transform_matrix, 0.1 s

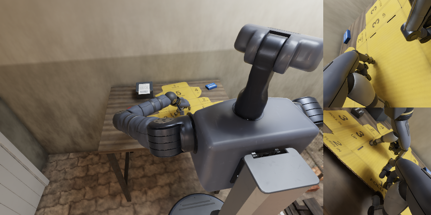R 393 -2 25, 14 5 -99, 94 29 14, 25, tips 14 21 105, 16 77 108, 6 44 74, -10 40 66, -22 39 60. L 552 42 13, 22 7 -97, -34 94 -1, 73, tips 15 13 123, 16 -105 124, 6 -44 74, -10 -40 66, -22 -39 60. Base. Camera -278 274 873, 72 -9 -69, -16 -99 -4
right matrix: -0.298 0.945 0.137 0.393 0.955 0.295 0.046 -0.002 0.003 0.144 -0.990 0.025; gripper: 0.025; thumb: 0.014 0.021 0.105; index: 0.016 0.077 0.108; middle: 0.006 0.044 0.074; ring: -0.010 0.040 0.066; little: -0.022 0.039 0.060
left matrix: -0.913 -0.345 0.218 0.552 -0.338 0.939 0.070 0.042 -0.229 -0.010 -0.973 0.013; gripper: 0.073; thumb: 0.015 0.013 0.123; index: 0.016 -0.105 0.124; middle: 0.006 -0.044 0.074; ring: -0.010 -0.040 0.066; little: -0.022 -0.039 0.060
base: 0.000 0.000 0.000

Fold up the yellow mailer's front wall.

right matrix: -0.298 0.949 0.103 0.395 0.954 0.296 0.037 -0.033 0.005 0.109 -0.994 0.012; gripper: 0.029; thumb: 0.015 0.017 0.106; middle: 0.006 0.043 0.074; little: -0.021 0.039 0.060
left matrix: -0.919 -0.343 0.195 0.547 -0.335 0.939 0.074 0.045 -0.209 0.003 -0.978 -0.012; gripper: 0.057; thumb: 0.027 -0.006 0.128; index: 0.021 -0.091 0.128; middle: 0.006 -0.044 0.075; ring: -0.010 -0.040 0.067; little: -0.021 -0.039 0.060
